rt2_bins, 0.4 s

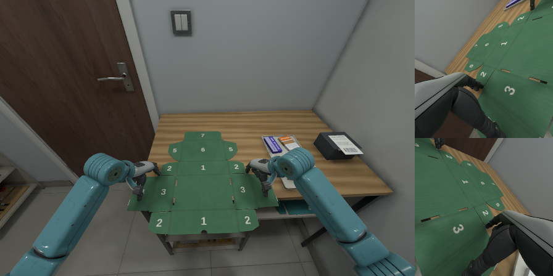R 496 -203 16, -9 -3 -100, 93 34 -10, 71, tips 15 -12 123, 15 104 123, 6 43 75. L 497 204 19, -8 3 -100, -94 34 9, 96, tips 15 12 123, 21 -106 124, 3 -113 124. Base. Head -2 42. Camera 167 -3 549, 74 -3 -67, -4 -100 0

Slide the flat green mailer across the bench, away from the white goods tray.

0 128 129 128 128 127 129 74 128 128 128 128 122 129 128 128 128 127 128 128 128 128 128 0 128 128 128 128 127 127 129 132 128 128 128 128 128 128
